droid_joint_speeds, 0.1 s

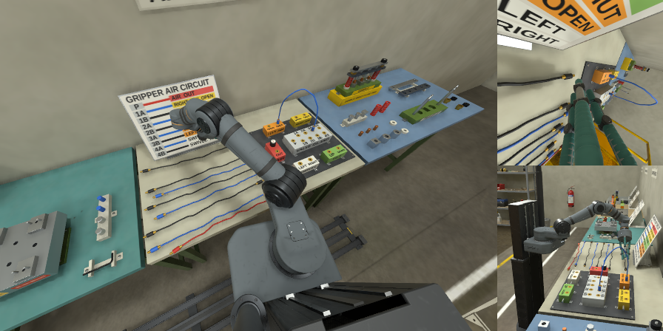R joints 1 -40 58 69 -73 94 -41, 650 92 83, 24 -69 -68, 89 -13 45, 25. Torso joints 741. Base. Head -13 55. Camera 10 154 714, 56 -13 -82, -22 -98 0

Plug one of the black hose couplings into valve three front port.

[-0.07, 0.00, 0.20, -0.01, 0.03, -0.14, -0.10, 0.80, 0.000, 0.000, 0.000, 0.00, 0.00, 0.00]
